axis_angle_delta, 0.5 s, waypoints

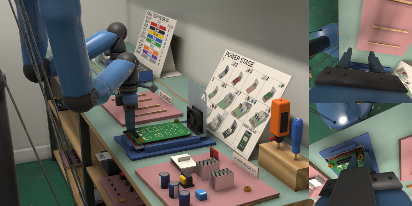R 343 68 66, 0 -1 -100, 18 98 -1, 23. L 368 252 137, 0 0 -100, 100 0 0, 50. Base. Camera -138 -1462 704, 33 88 -33, 93 -36 -3

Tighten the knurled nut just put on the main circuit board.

right position: 0.0 0.0 -0.6; rotation: 0.03 0.01 1.00 16.7; gripper: 0.9
left position: 0.0 0.0 0.0
base: 0.0 0.0 0.0
